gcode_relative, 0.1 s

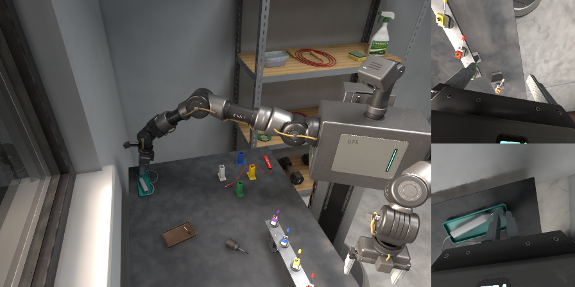R 96 -934 30, 12 -23 -97, -89 -45 0, 14. L 527 -23 208, 0 0 -100, 0 100 0, 110. Base. Camera 1071 -319 975, -79 -20 -58, -24 97 -1

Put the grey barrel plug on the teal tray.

T1 G91 G1 X0.0 Y0.3 Z11.6 A0.0 B0.0 C0.0 S49.7
